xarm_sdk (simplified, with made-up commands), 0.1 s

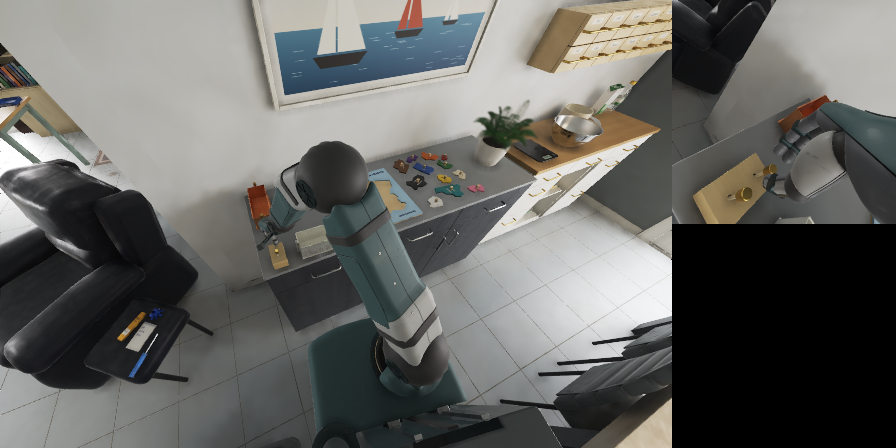R 529 293 116, 0 0 -100, 86 50 0, 25, tips 15 27 124, 21 67 126, 5 67 126. Base. Head -12 52. Camera 14 157 810, 61 -13 -78, -21 -98 0
arm.set_servo_cartesian([528.9, 292.7, 115.8, 179.9, -0.2, 120.2])
arm.set_gripper_position(225)
arm.move_thumb(14.5, 26.5, 124.1)
arm.move_index(21.3, 67.1, 125.6)
arm.move_middle(4.6, 66.9, 125.7)
base.move(0.0, 0.0, 0.0)
head.move(-11.9, 51.6)

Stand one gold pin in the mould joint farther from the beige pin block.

arm.set_servo_cartesian([529.9, 292.7, 102.6, 179.8, -0.1, 120.1])
arm.set_gripper_position(229)
arm.move_thumb(14.6, 26.2, 124.6)
arm.move_index(21.3, 67.2, 125.6)
arm.move_middle(4.6, 67.1, 125.8)
base.move(0.2, 0.0, 0.0)
